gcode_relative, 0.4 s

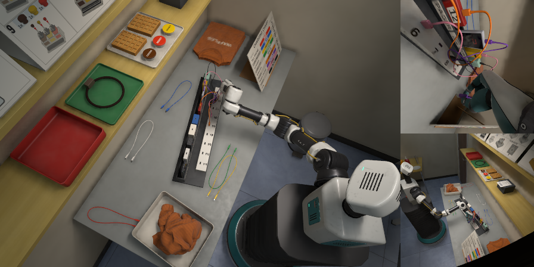R 396 -687 155, -50 -58 -65, 85 -45 -26, 0, tips 14 37 124, 16 55 125, 7 45 63, -11 43 56, -22 42 51. Base. Camera 495 220 1352, 4 -45 -89, -99 -12 2

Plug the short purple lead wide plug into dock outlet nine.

G91 G1 X51.1 Y-42.8 Z-31.4 A7.4 B-11.8 C13.6 S0.0
